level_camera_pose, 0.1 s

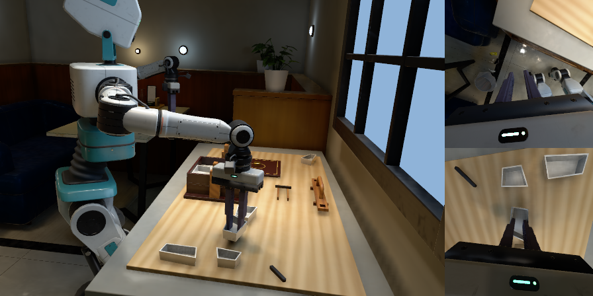R 51 464 858, 0 100 0, -90 0 43, 21. L -245 336 1756, 0 100 0, 40 0 -92, 28. Base. Camera 519, 1 27 96, 100 -4 0
R513616464500600500410500543021 L439584689500600500540500408028 B500500500

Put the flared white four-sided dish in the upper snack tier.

R513610471500600500405500532030
